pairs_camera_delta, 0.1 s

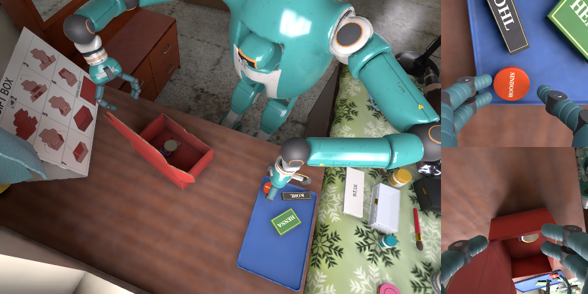R -314 -148 815, 23 68 70, 73 -59 33, 60, tips 0 -39 138, 12 38 139, -12 38 139. L 168 132 818, -8 51 85, -39 77 -50, 53, tips 0 35 145, 12 -34 146, -12 -35 146. Base. Camera 796, 6 -51 -86

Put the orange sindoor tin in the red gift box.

R: position x=+0 y=+0 z=+0 grip=+1 thumb thumb_x=+0 thumb_y=-1 thumb_z=+0 index index_x=+0 index_y=+0 index_z=+0 middle middle_x=+0 middle_y=+0 middle_z=+0 | L: position x=+0 y=+3 z=+4 grip=+1 thumb thumb_x=+0 thumb_y=+0 thumb_z=+0 index index_x=+0 index_y=+0 index_z=+0 middle middle_x=+0 middle_y=+0 middle_z=+0 | base forward=+0 left=+0 turn_left=+0.0
